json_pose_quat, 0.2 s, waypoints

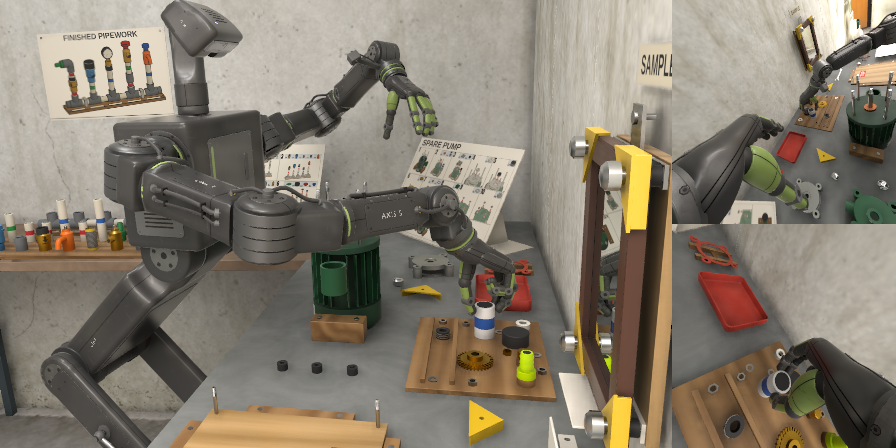R 597 -15 67, 0 0 -100, 79 62 0, 33, tips 15 21 124, 24 69 125, 6 70 125, -10 40 66, -21 39 59. L 372 298 338, 0 -25 -97, -82 55 -14, 96, tips 15 12 123, 21 -106 124, 4 -106 125, -13 -107 122, -28 -104 102. Base. Camera 724 -1033 487, -36 90 -25, 93 36 -5
{"right": {"position": [0.597, -0.015, 0.067], "rotation": [0.001, 0.438, 0.899, 0.001], "gripper": 0.033, "thumb": [0.015, 0.021, 0.124], "index": [0.024, 0.069, 0.125], "middle": [0.006, 0.070, 0.125], "ring": [-0.010, 0.040, 0.066], "little": [-0.021, 0.039, 0.059]}, "left": {"position": [0.372, 0.298, 0.338], "rotation": [0.059, 0.462, -0.878, 0.113], "gripper": 0.096, "thumb": [0.015, 0.012, 0.123], "index": [0.021, -0.106, 0.124], "middle": [0.004, -0.106, 0.125], "ring": [-0.013, -0.107, 0.122], "little": [-0.028, -0.104, 0.102]}, "base": [0.000, 0.000, 0.000]}

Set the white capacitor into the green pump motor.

{"right": {"position": [0.597, -0.016, 0.068], "rotation": [0.001, 0.437, 0.899, 0.008], "gripper": 0.016, "thumb": [0.016, 0.028, 0.123], "index": [0.024, 0.064, 0.125], "middle": [0.006, 0.065, 0.124], "ring": [-0.010, 0.041, 0.066], "little": [-0.020, 0.039, 0.059]}}
